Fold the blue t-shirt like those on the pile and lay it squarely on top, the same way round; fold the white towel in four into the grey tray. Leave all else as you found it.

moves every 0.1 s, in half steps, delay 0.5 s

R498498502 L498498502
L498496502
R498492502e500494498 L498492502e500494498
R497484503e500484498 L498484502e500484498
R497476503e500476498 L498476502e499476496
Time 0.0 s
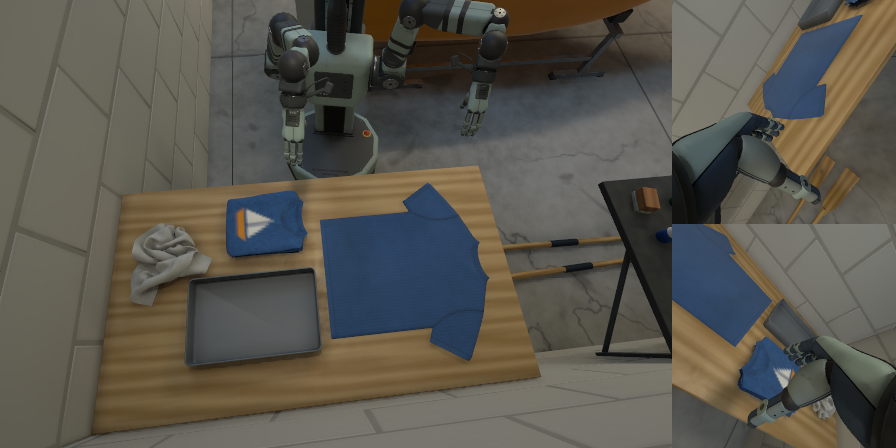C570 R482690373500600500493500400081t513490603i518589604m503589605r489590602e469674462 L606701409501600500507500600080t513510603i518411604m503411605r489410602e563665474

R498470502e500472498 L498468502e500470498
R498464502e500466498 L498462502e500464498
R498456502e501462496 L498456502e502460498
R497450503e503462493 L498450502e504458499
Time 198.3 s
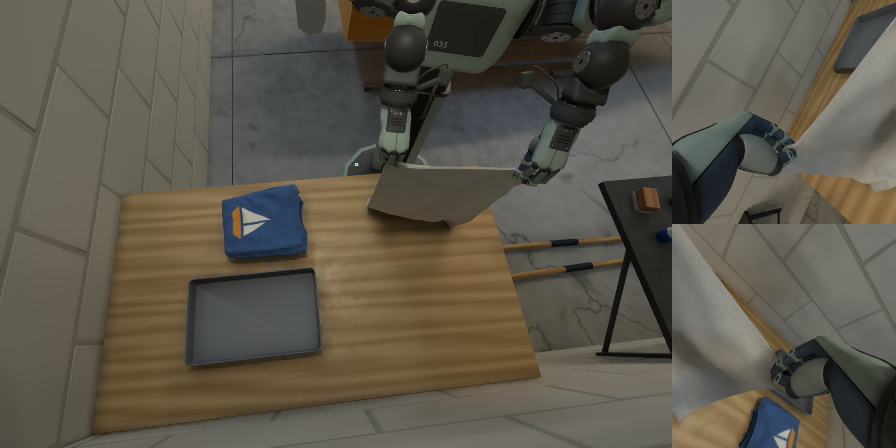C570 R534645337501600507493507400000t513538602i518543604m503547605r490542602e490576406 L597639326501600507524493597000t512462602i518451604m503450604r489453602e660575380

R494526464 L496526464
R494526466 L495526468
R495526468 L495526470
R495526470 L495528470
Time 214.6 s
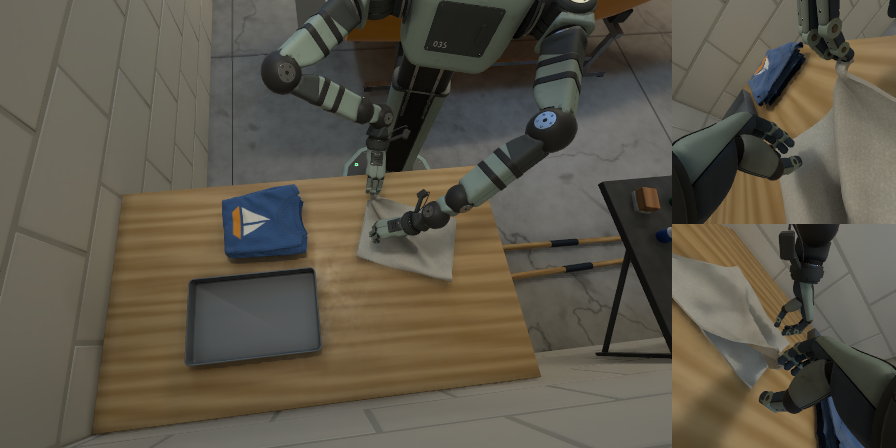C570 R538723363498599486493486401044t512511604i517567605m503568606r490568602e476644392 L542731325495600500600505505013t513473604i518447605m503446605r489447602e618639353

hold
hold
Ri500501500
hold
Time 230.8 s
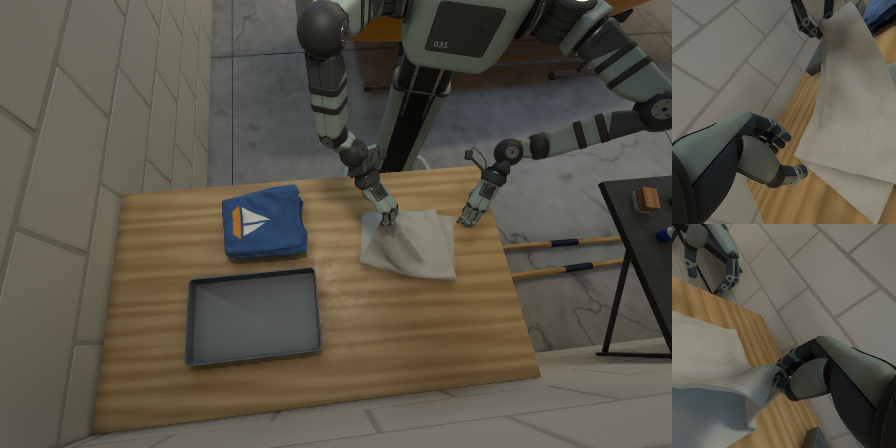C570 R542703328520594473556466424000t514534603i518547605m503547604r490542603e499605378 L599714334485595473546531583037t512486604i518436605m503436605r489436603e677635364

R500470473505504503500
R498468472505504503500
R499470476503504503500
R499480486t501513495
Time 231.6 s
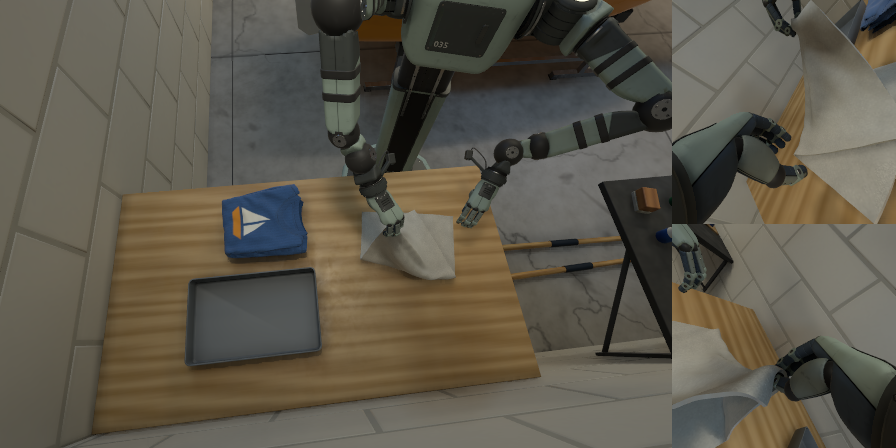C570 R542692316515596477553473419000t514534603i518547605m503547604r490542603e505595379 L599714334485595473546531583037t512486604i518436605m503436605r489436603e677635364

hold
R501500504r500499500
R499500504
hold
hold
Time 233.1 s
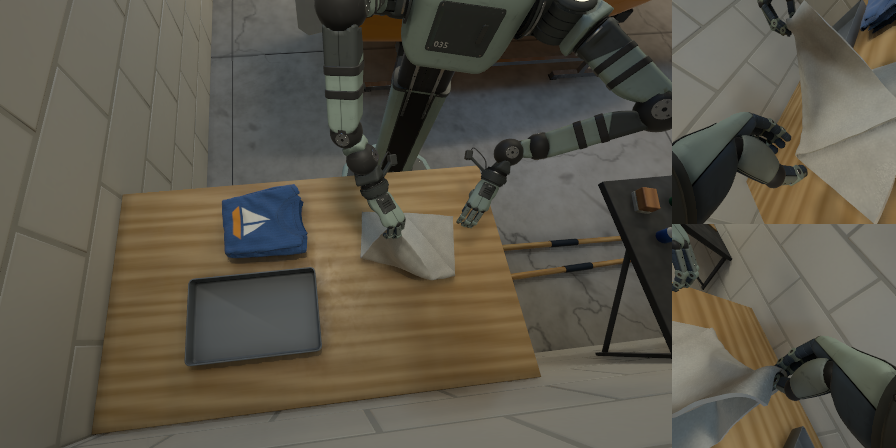C570 R542691315514596478553474419000t514534603i518547605m504547605r490541603e507593380 L599714334485595473546531583037t512486604i518436605m503436605r489436603e677635364

R506438501504524501500 L504452491506484517500i500499500m500499500
R504438501504524501500 L502452491506484519500t501502500i500499500m500498500r500499500
R506438501502526502500 L503452493506482519500
R507438503502526502500 L503452493506482517500i500498500r500498500
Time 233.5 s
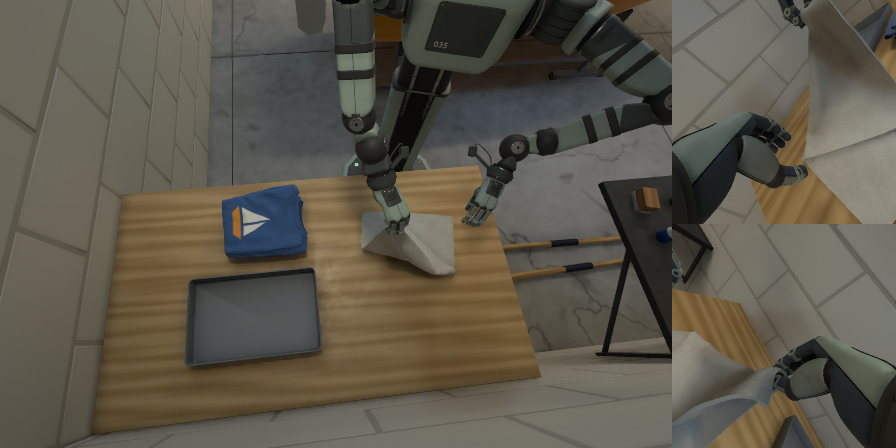C570 R543681315510597477540475412000t513534603i518547605m504547605r490541603e511585384 L599706332478594475534532589038t512486604i518435605m503435605r489434602e680631366

R505440503502526502500 L503454493506484517500t500501500
R499448504502526500500 L497464497506484517500t500501500m500499500
R495456507502528500500 L490476502506486515500t500502500e490488492
R492460510504530499500 L487482505505486513500m500499500r500499500e485492489
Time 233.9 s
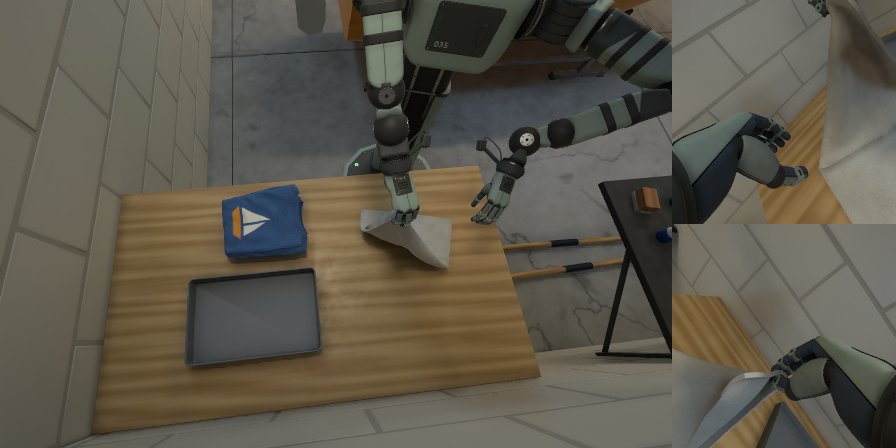C570 R544668315506597478523478405000t513534603i518547605m504547605r490541603e518574391 L600696330468592476518531594041t512487604i518434605m503434605r489433602e684626369

R492460510504530499500 L487482505505486513500i500499500m500499500e480488486
R494460510502530500500 L487480505505488513500e478482485
R494460512502530500500 L489480505503488514500t500501500i500499500m500499500r500499500e476476483
R492460512502528498500 L489480505503486514500e469474482
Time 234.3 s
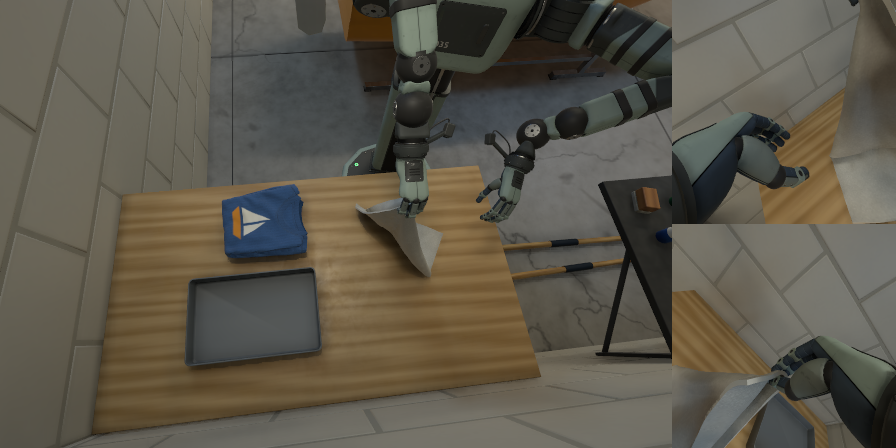C570 R545656315501598479504479402000t513534603i518547605m504547605r490541603e527567399 L600687329460588475502528596043t513489604i518432605m503432605r489432602e684620371

R492460510502528498500i499490496e515494513 L487482505505486513500t500501500i500499500m500499500r500499500e466476479
R492462510504530499500e510498506 L485482506505488513500
R492460508504530499500e505500503 L485482506505488513500t500501500i500499500m500499500r500499500
R492460510502528500500e502502500 L487480505506486515500
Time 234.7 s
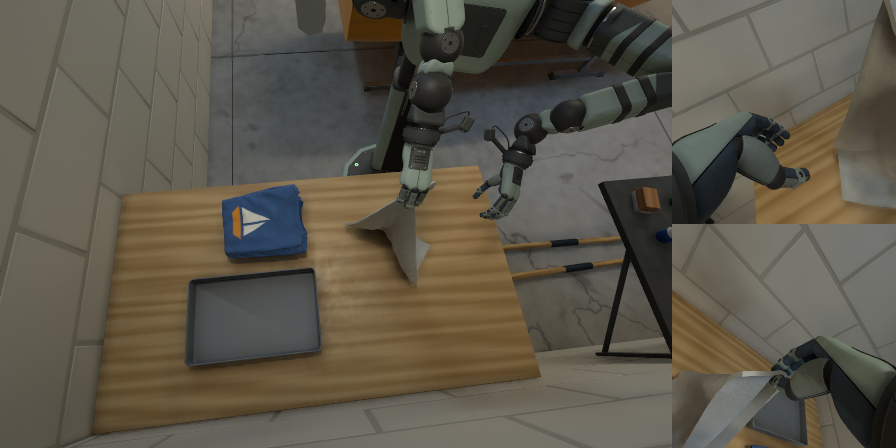C570 R544648317498598482482481403000t513534603i518547605m504547605r490541603e534564405 L598683329453585474490524597046t513490604i518431605m503432605r489431602e681617368

R492458510502530500500e503502495 L487480505506486515500t500501500i500499500m500499500r500499500
R492460510504530499500e506504490 L487482505505486513500t500501500
R494462510504530499500e509506488 L487482505505486513500t500501500i500499500m500499500r500499500
R494462510502528500500e511510487 L487480505505486513500t500501500m500499500
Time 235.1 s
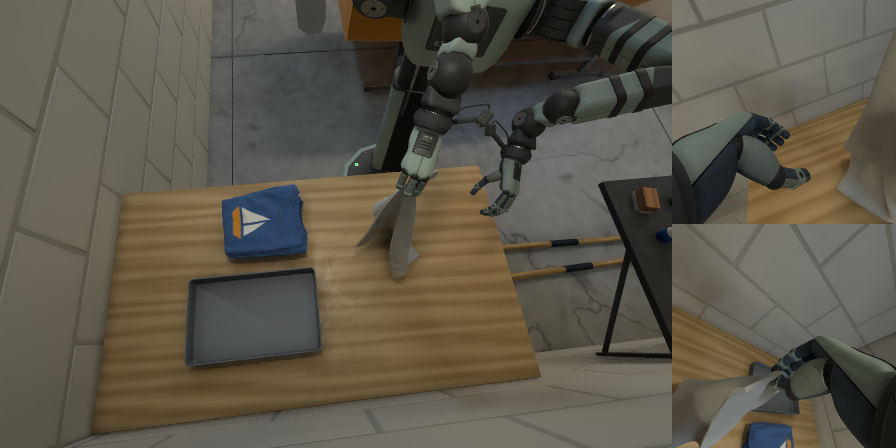C570 R542640318495599484461484409000t512534603i518547605m504547605r490541603e538562409 L595680330448581472479519596047t513491605i518431605m503431605r489430602e675612364

R492460510502528500500e515510484 L487480505505486513500t500501500i500499500m500499500r500499500
R492460510502530500500e518512481 L487480507505486513500m500499500
R494460512504530499500e526516480 L487482507506486515500t500501500i500499500m500499500r500499500e459468501
R492460512504530499500 L487482507506486515500t500501500e457460508
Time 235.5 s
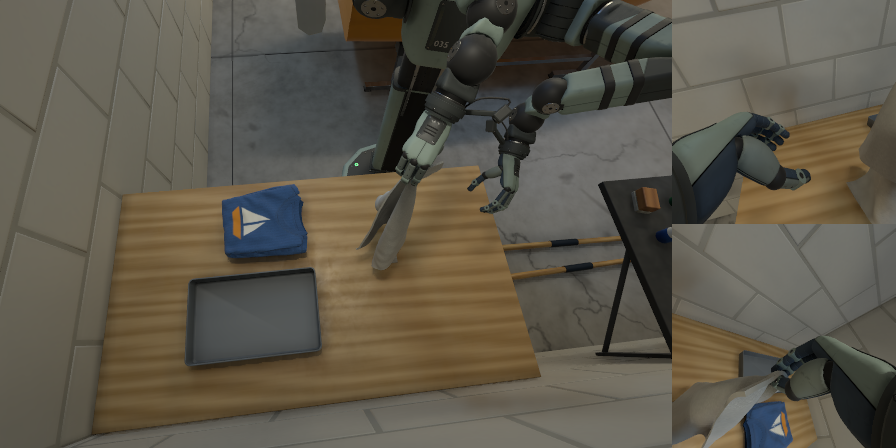C570 R541631320493599488442486419000t512534603i518547605m504547605r490541603e538562409 L593676330442576470468513594049t513492605i518430605m503430605r489429602e665606361

R494462510502528500500 L489482505505488513500e456456514
R495476507500518500500 L493488506
hold
L497500505
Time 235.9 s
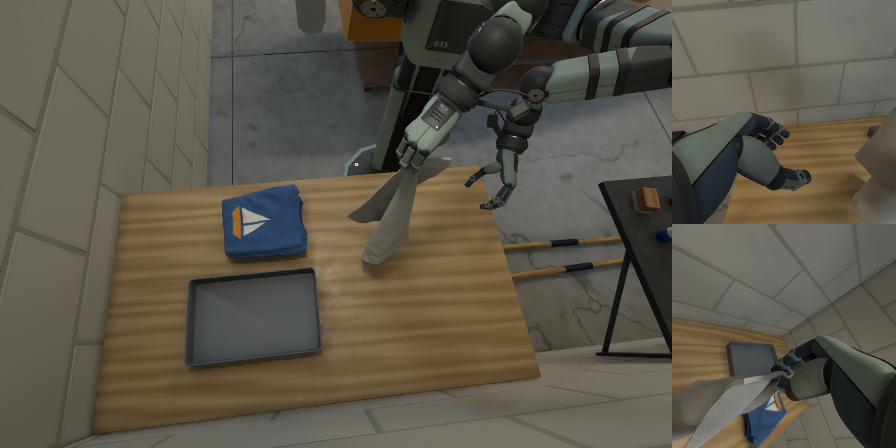C570 R540623322492599491426488434000t512534603i518546605m504547605r490541603e541564406 L590671330438571466458506590051t513492605i518429605m503429605r489429602e654599359

L497500503500498500500
hold
L499498504500500500500
L499498504
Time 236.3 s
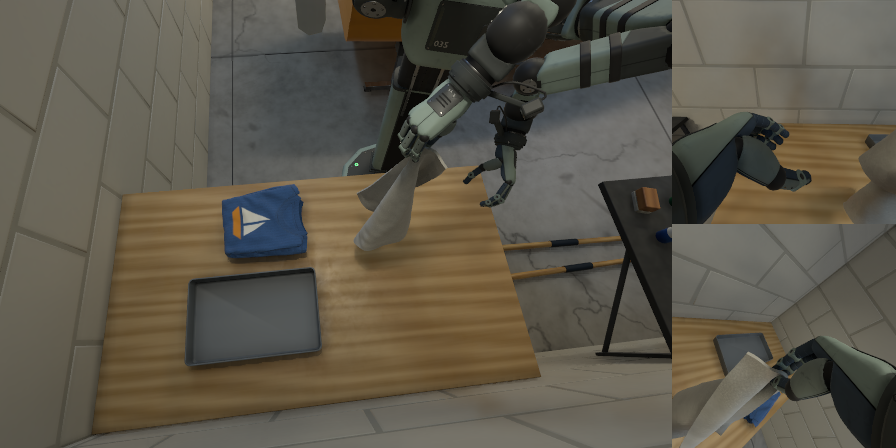C570 R539617323491599494416489446000t512534603i518546605m504547605r490541603e548566404 L589669330435567464452500587052t512493605i518429605m503428605r489428602e646591361

hold
hold
hold
hold
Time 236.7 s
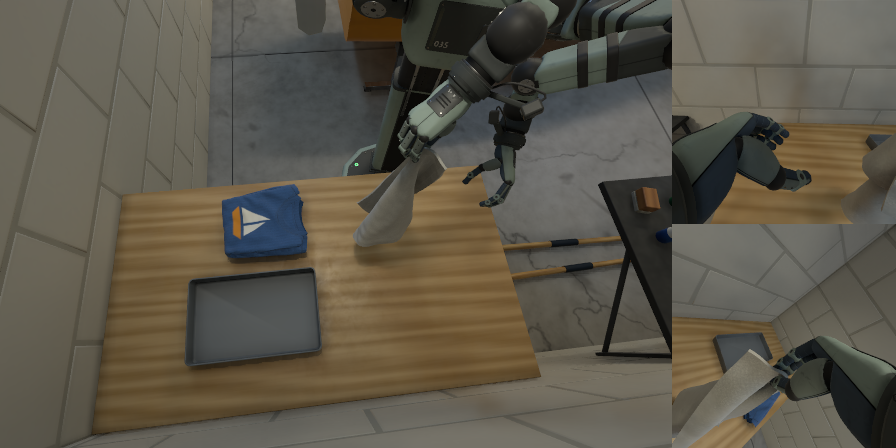C570 R539617323491599494416489446000t512534603i518546605m504547605r490541603e548567404 L589669330435567464451500587052t512493605i518429605m503428605r489428602e645591361

L495498505
R497498505
hold
hold
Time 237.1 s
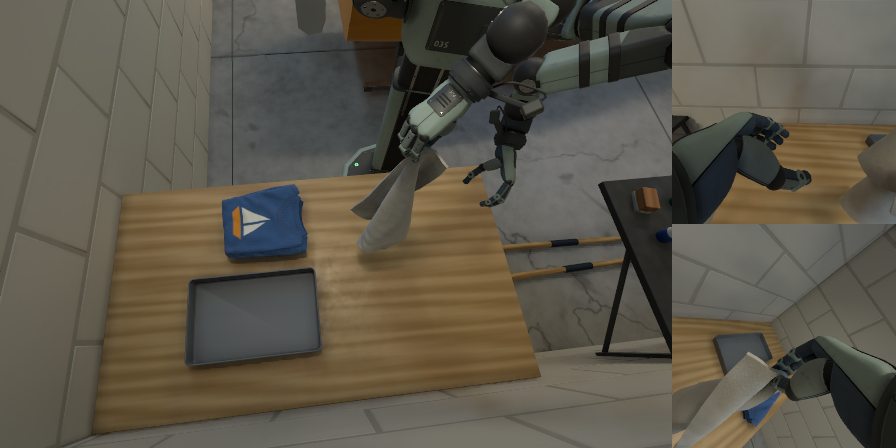C570 R539617323491599494416489446000t512534603i518546605m504547605r490541603e548567404 L589669330435567464451500587052t512493605i518429605m503428605r489428602e646591361

L498500502
hold
hold
hold
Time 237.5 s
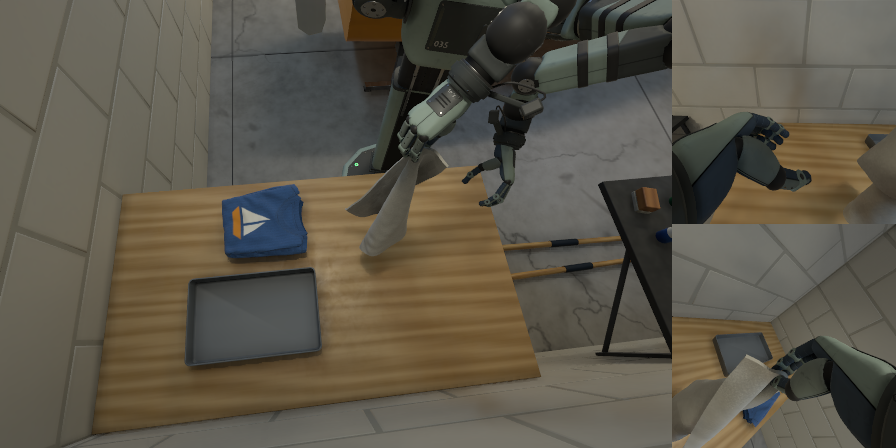C570 R539617323491599494416489446000t512534603i518546605m504547605r490541603e548566404 L588669331435567464451500587052t512493605i518429605m503428605r489428602e645591361

hold
hold
hold
hold
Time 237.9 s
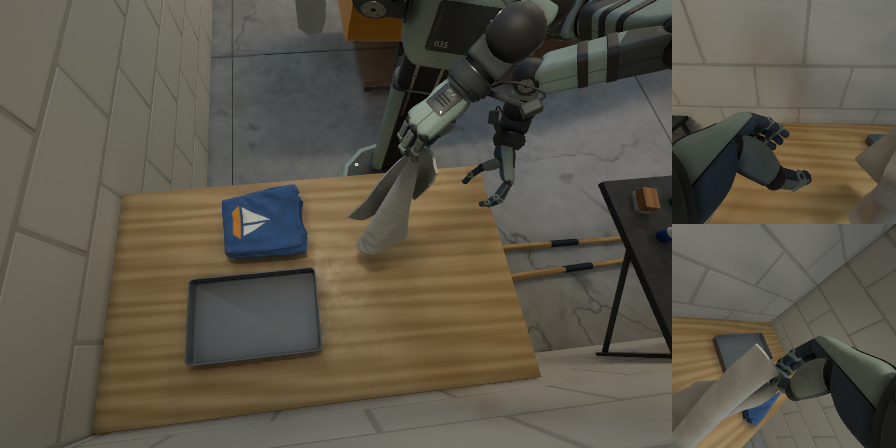C570 R539617323491599494416489446000t512534603i518546605m504547605r490541603e548566405 L588669330435567464451500587052t512493605i518429605m503428605r489428602e645591361

hold
hold
hold
hold
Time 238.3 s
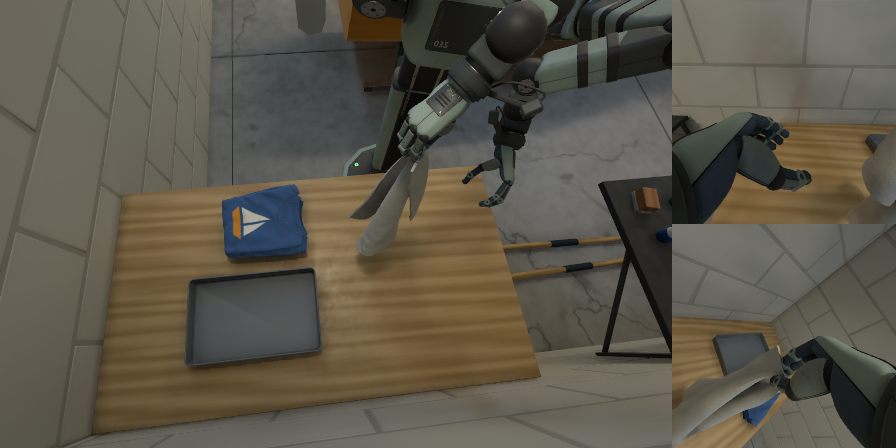C570 R539617323491599494416489446000t512534603i518546605m504547605r490541603e548566405 L588669330435567464451500587052t512493605i518429605m503428605r489428602e645591361

hold
hold
hold
hold
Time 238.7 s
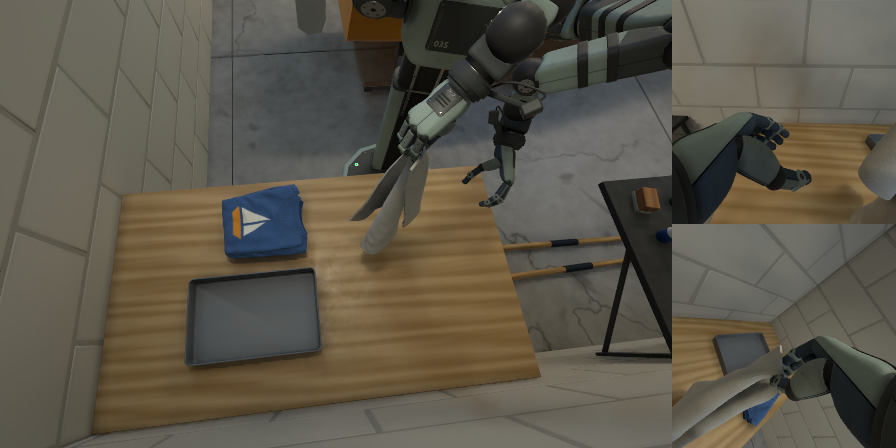C570 R539617323491599494416489446000t512534603i518546605m504547605r490541603e548566405 L588669330435567464451500587052t512493605i518429605m503428605r489428602e645591361

hold
hold
hold
hold
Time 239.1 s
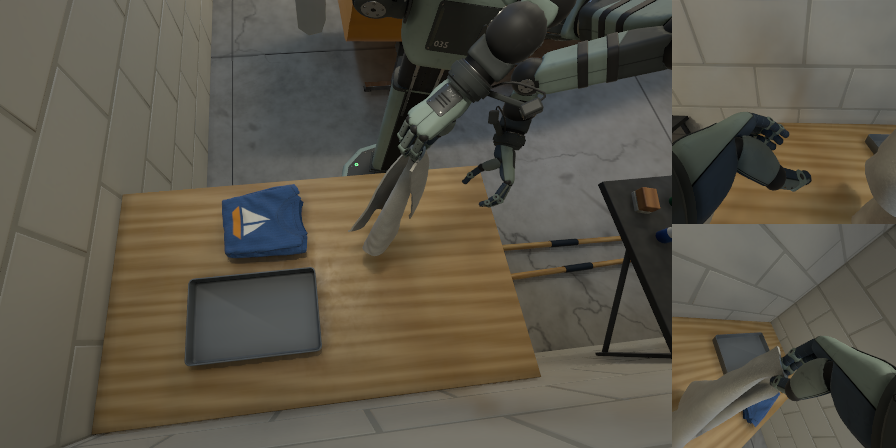C570 R539617323491599494416489446000t512534603i518546605m504547605r490541603e548566405 L588669330435567464451500587052t512493605i518429605m503428605r489428602e645591361

hold
hold
hold
hold
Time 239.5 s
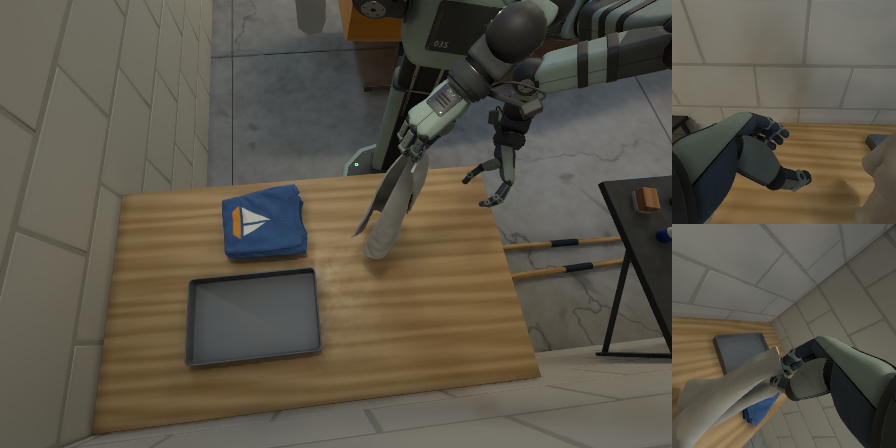C570 R539617323491599494416489446000t512534603i518546605m504547605r490541603e548566405 L588669330435567464451500587052t512493605i518429605m503428605r489428602e645591361

hold
hold
hold
hold
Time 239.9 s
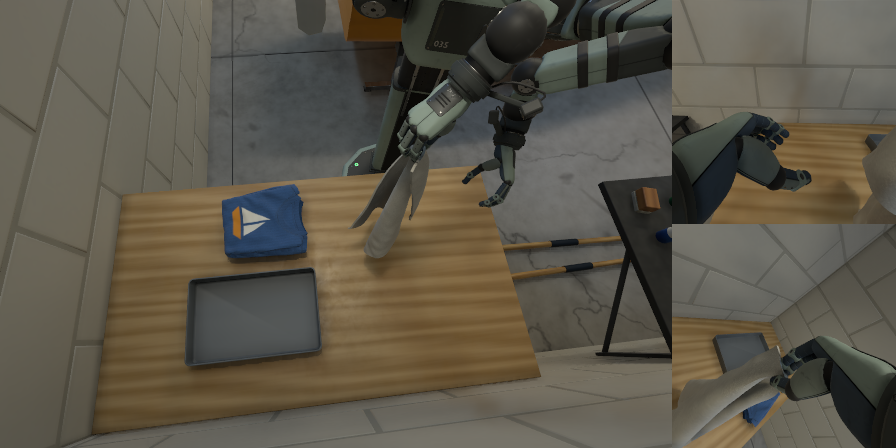C570 R539617323491599494416489446000t512534603i518546605m504547605r490541603e548566405 L588669330435567464451500587052t512493605i518429605m503428605r489428602e645591361

hold
hold
hold
hold
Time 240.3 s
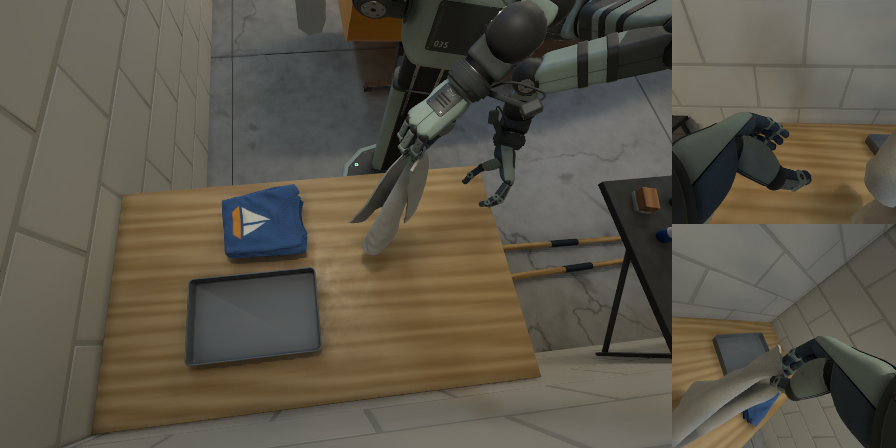C570 R539617323491599494416489446000t512534603i518546605m504547605r490541603e548566405 L588669330435567464451500587052t512493605i518429605m503428605r489428602e645591361

hold
hold
hold
hold
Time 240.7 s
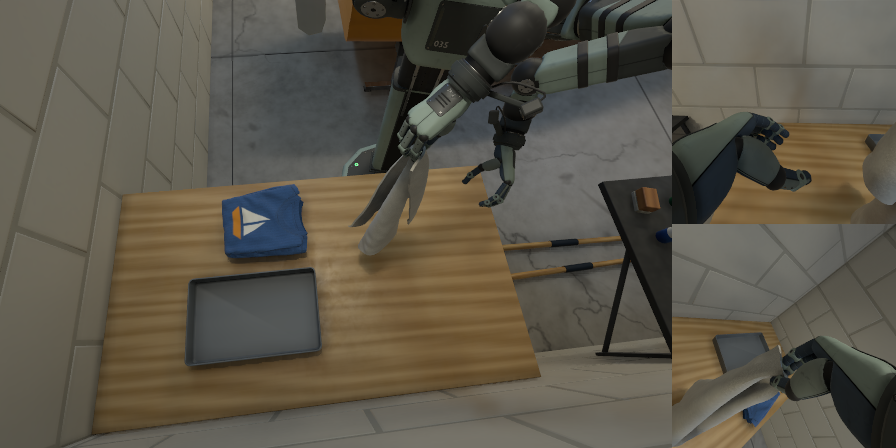C570 R539617323491599494416489446000t512534603i518546605m504547605r490541603e548566405 L588669330435567464451500587052t512493605i518429605m503428605r489428602e645591361

hold
hold
hold
hold
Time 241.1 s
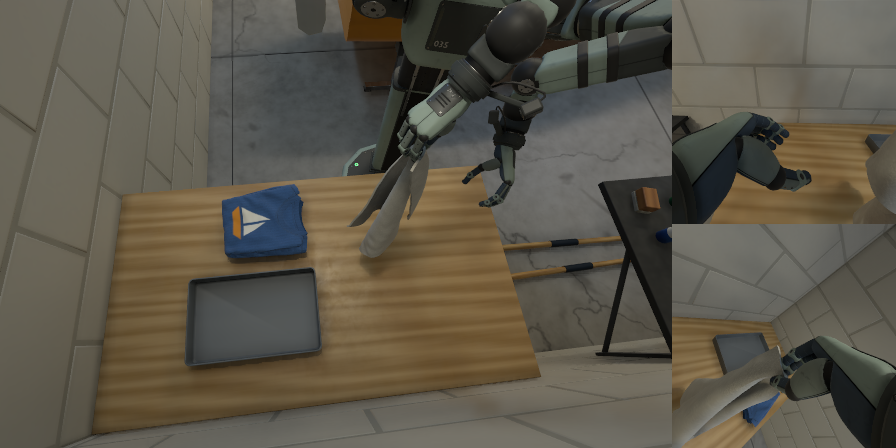C570 R539617323491599494416489446000t512534603i518546605m504547605r490541603e548566405 L588669330435567464451500587052t512493605i518429605m503428605r489428602e645591361

hold
hold
hold
hold
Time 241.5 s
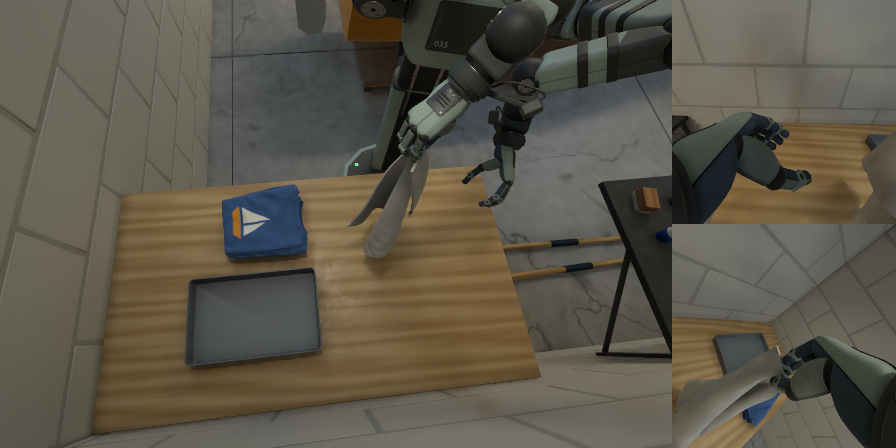C570 R539617323491599494416489446000t512534603i518546605m504547605r490541603e548566405 L588669330435567464451500587052t512493605i518429605m503428605r489428602e645591361

hold
hold
hold
hold
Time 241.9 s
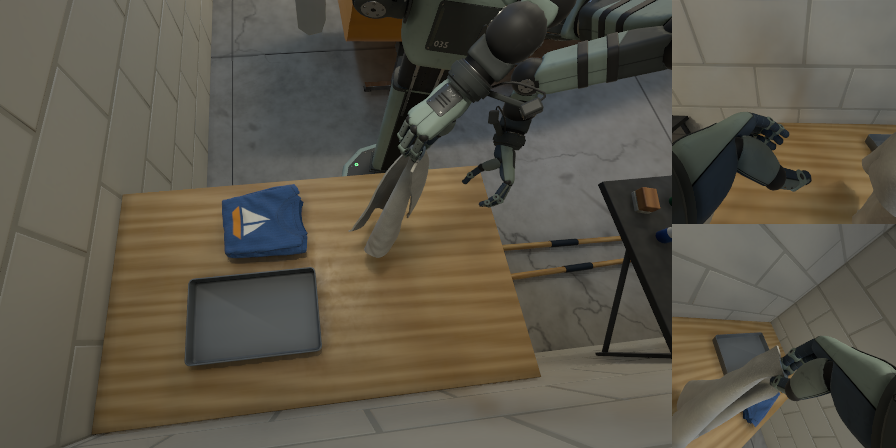C570 R539617323491599494416489446000t512534603i518546605m504547605r490541603e548566405 L588669330435567464451500587052t512493605i518429605m503428605r489428602e645591361

hold
hold
hold
hold
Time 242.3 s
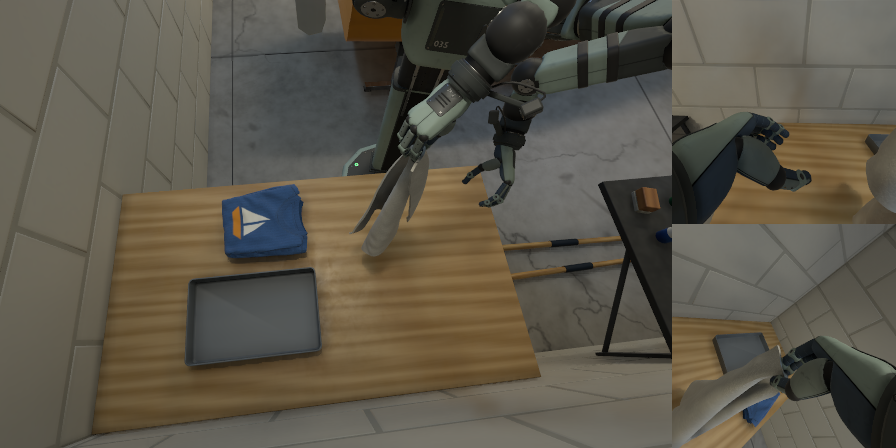C570 R539617323491599494416489446000t512534603i518546605m504547605r490541603e548566405 L588669330435567464451500587052t512493605i518429605m503428605r489428602e645591361

hold
hold
hold
hold
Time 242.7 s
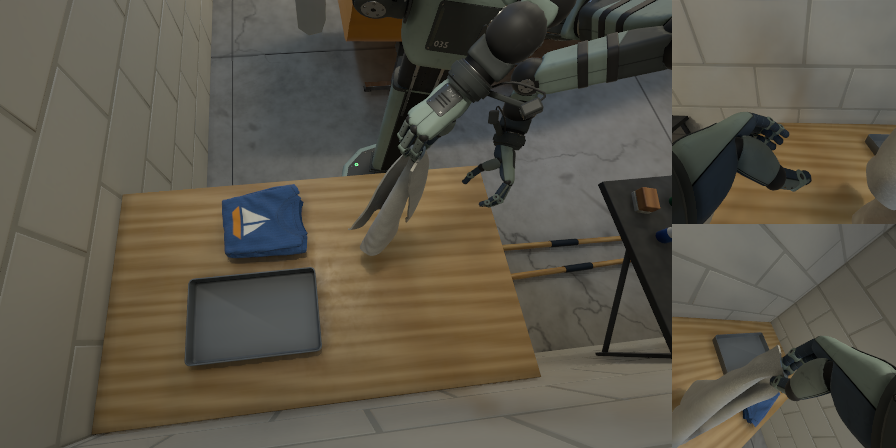C570 R539617323491599494416489446000t512534603i518546605m504547605r490541603e548566405 L588669330435567464451500587052t512493605i518429605m503428605r489428602e645591361

hold
hold
hold
hold
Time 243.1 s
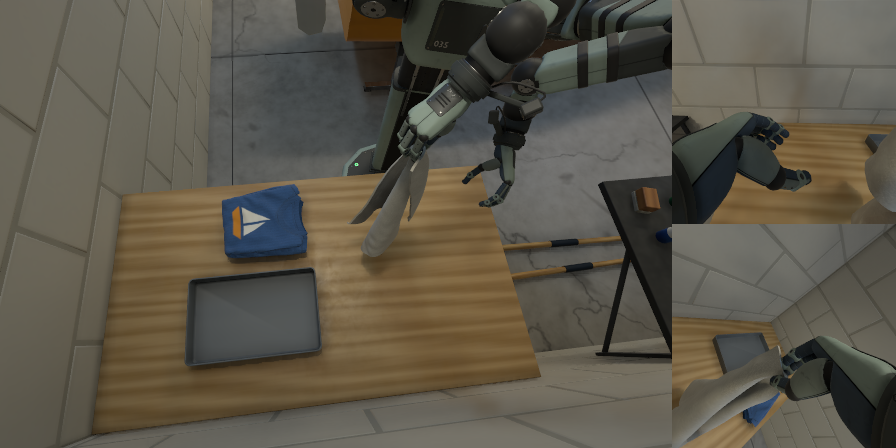C570 R539617323491599494416489446000t512534603i518546605m504547605r490541603e548566405 L588669330435567464451500587052t512493605i518429605m503428605r489428602e645591361

hold
hold
hold
hold
hold
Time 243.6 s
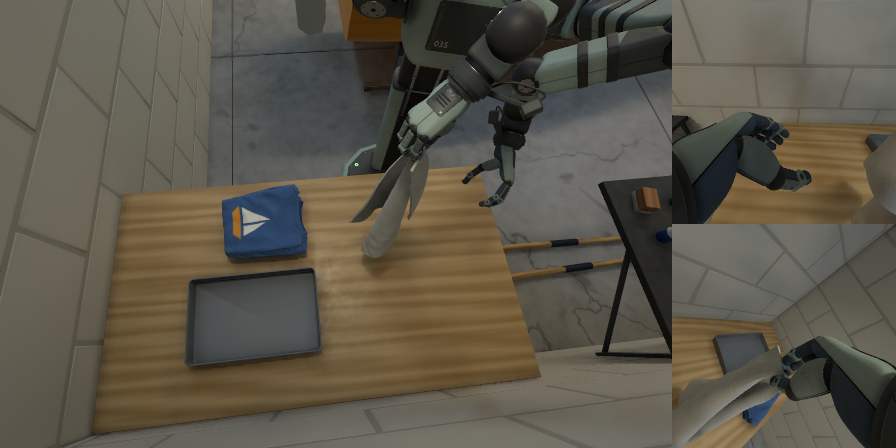C570 R539617323491599494416489446000t512534603i518546605m504547605r490541603e548566405 L588669330435567464451500587052t512493605i518429605m503428605r489428602e645591361

hold
hold
hold
hold
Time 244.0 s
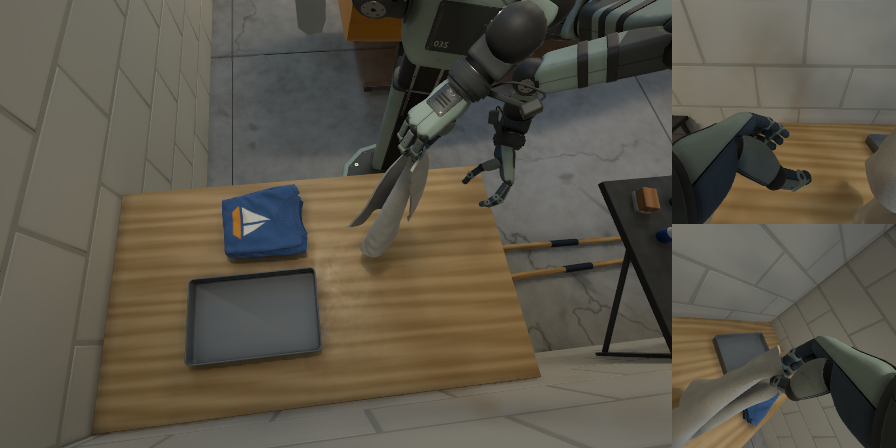C570 R539617323491599494416489446000t512534603i518546605m504547605r490541603e548566405 L588669330435567464451500587052t512493605i518429605m503428605r489428602e645591361

hold
hold
hold
hold
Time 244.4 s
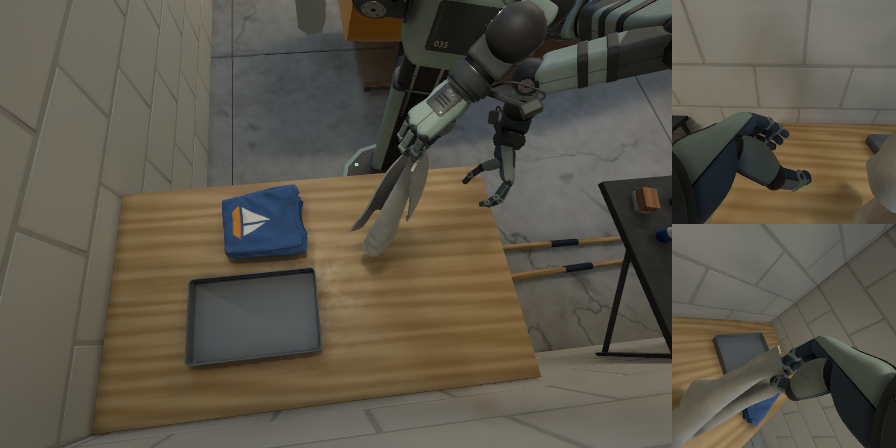C570 R539617323491599494416489446000t512534603i518546605m504547605r490541603e548566405 L588669330435567464451500587052t512493605i518429605m503428605r489428602e645591361

hold
hold
hold
hold
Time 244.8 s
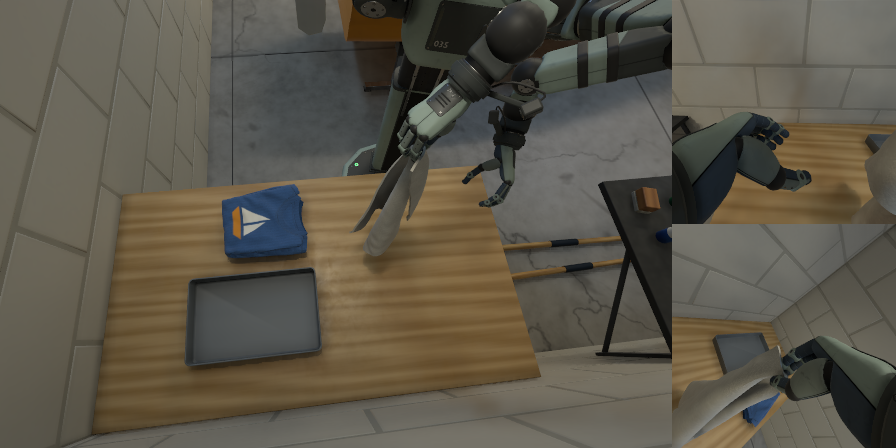C570 R539617323491599494416489446000t512534603i518546605m504547605r490541603e548566405 L588669330435567464451500587052t512493605i518429605m503428605r489428602e645591361

hold
hold
hold
hold
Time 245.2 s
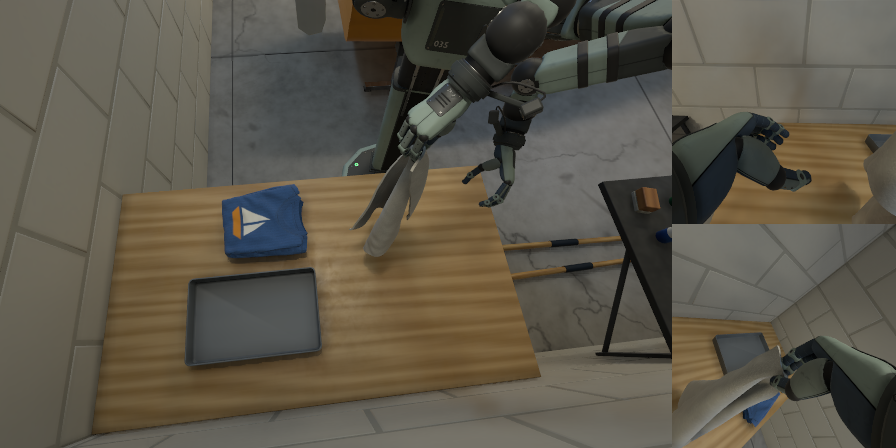C570 R539617323491599494416489446000t512534603i518546605m504547605r490541603e548566405 L588669330435567464451500587052t512493605i518429605m503428605r489428602e645591361

hold
hold
hold
hold
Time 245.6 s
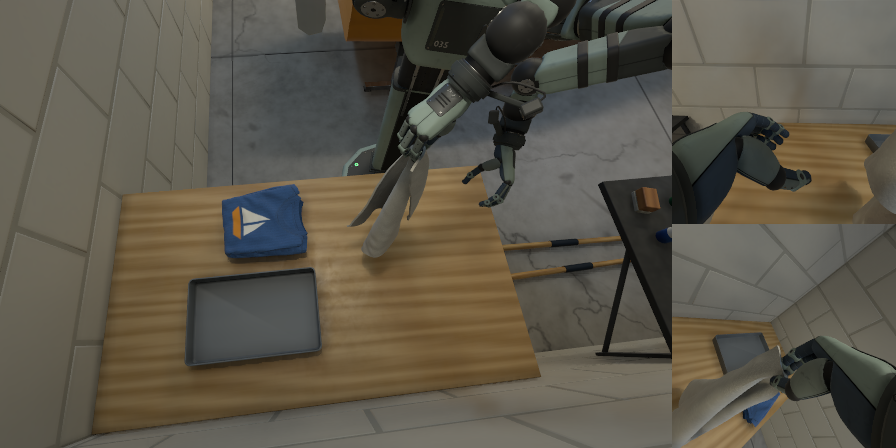C570 R539617323491599494416489446000t512534603i518546605m504547605r490541603e548566405 L588669330435567464451500587052t512493605i518429605m503428605r489428602e645591361

hold
R502500500500486500500
R505500497500474500500
R505498495500470498500 L497498505
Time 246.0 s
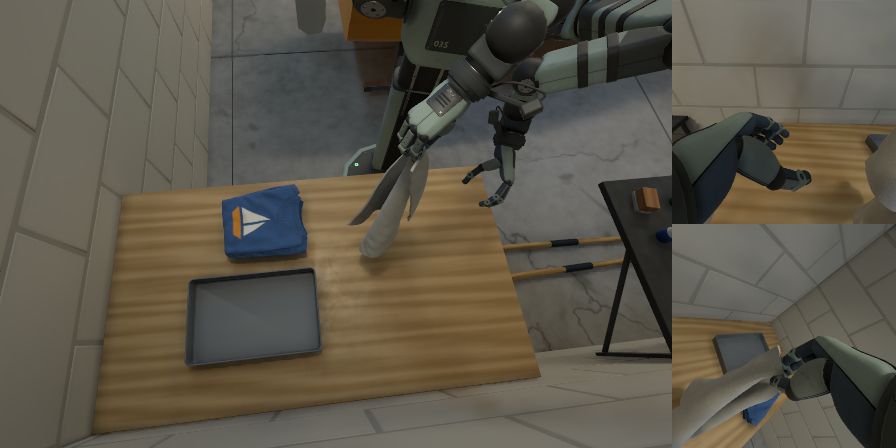C570 R539617323491599494416489446000t512534603i518546605m504547605r490541603e548566405 L588669330435567464451500587052t512493605i518429605m503428605r489428602e645591361

R507498496500468498500
R509498496498468500500
R507498494498468500500
R509498494500470500500
R507498494500470498500m500496498
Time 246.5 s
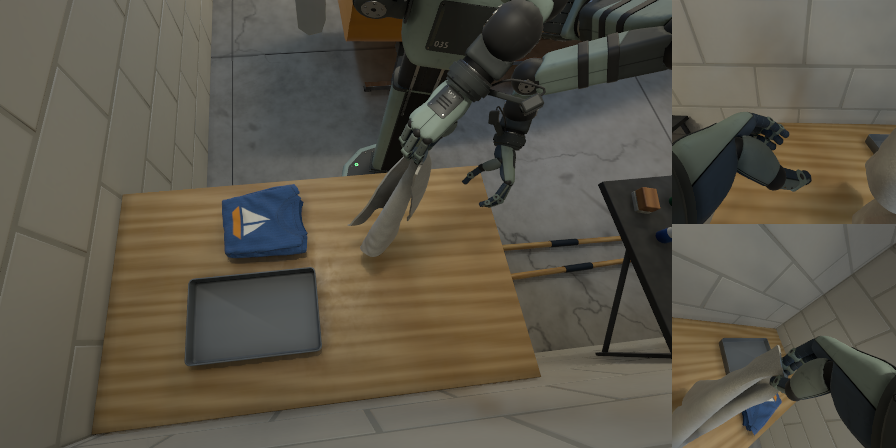C570 R540617322492599493423489437000t512534603i518546605m504547605r490541603e545565406 L588669330435567464451500587052t512493605i518429605m503428605r489428602e645591361

R507498494498470498500
R507498496498468500500
R507498496500468500500
R507498496500470500500
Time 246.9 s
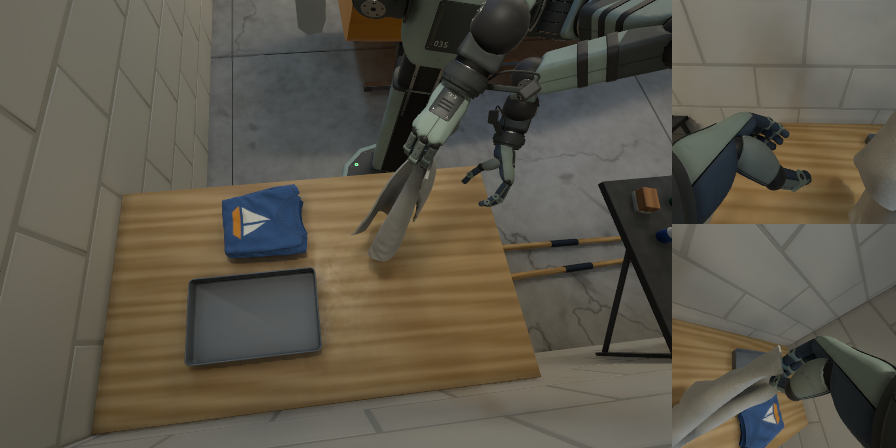C570 R541617320494599491440489421000t512534603i518546605m504547605r490541603e538562409 L588669330435567464451500587052t512493605i518429605m503428605r489428602e645591361

R507498494498470500500
R509498494500468498500
R509498494500468498500
R507498494498470500500
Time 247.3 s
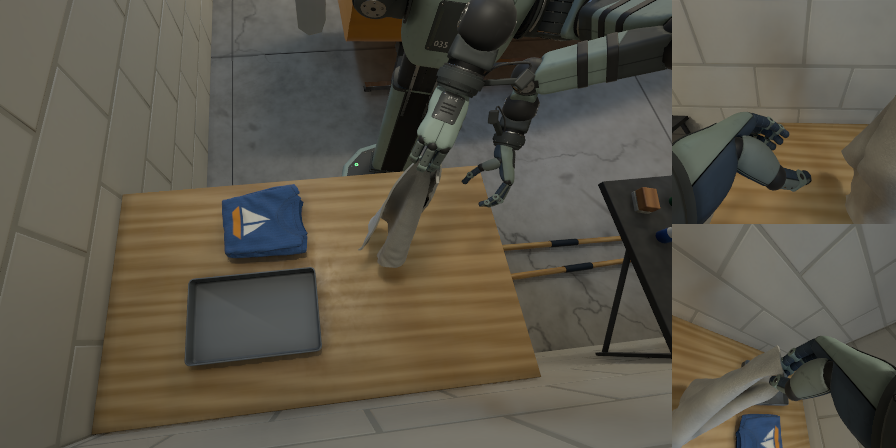C570 R543617318496599489460488409000t513534603i518546605m504547605r490541603e530561410 L588669330435567464451500587052t512493605i518429605m503428605r489428602e645591361

R507500494498470500500
R507500494500470500500
R507498494500470500500
R509498494500470498500
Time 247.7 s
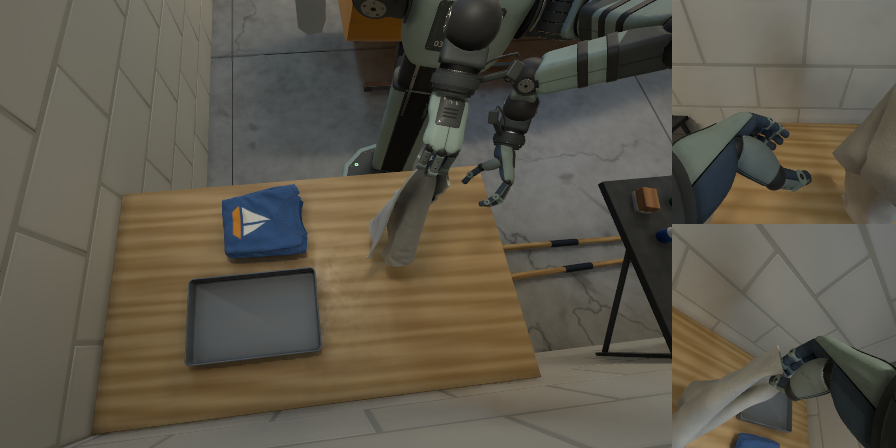C570 R545617316499599488482488402000t513534603i518546605m504547605r490541603e524561411 L588669330435567464451500587052t512493605i518429605m503428605r489428602e645591361

R509498494500468498500
R507498494498468500500
R507498494498470500500
R509498496500470500500
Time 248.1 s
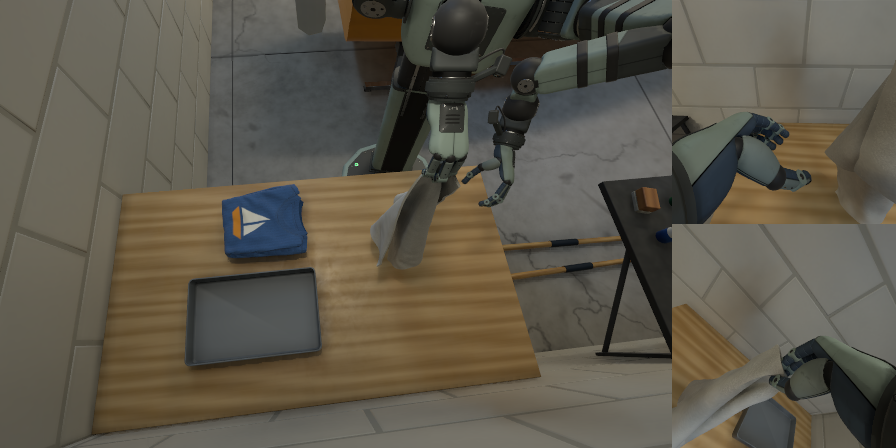C570 R547617314501599488504488401000t513534603i518547605m504547605r490541603e518562410 L588669330435567464451500587052t512493605i518429605m503428605r489428602e645591361

R509498496500468500500
R509498494500468500500
R509500494500470500500
R509498494498470498500
